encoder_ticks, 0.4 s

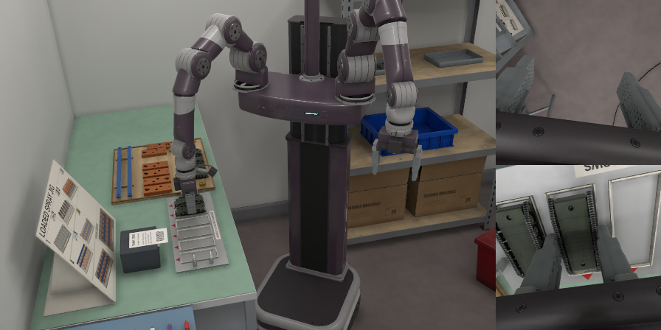R joints 17 43 62 65 1 10 36, 379 -286 34, -1 0 -100, 81 59 0, 41. L joints 32 25 13 109 0 33 -32, 375 384 293, 0 0 -100, 0 100 0, 94. Torso joints 853. Base. Camera 1686 585 1031, -79 -39 -48, -42 91 -5
2243,2539,2749,2792,2055,2165,2460,41,2411,2334,2192,3289,2048,2426,1685,94,853,0,0,2048

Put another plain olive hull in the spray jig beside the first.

2244,2547,2748,2786,2055,2164,2459,51,2411,2334,2192,3289,2048,2426,1686,94,853,0,0,2048
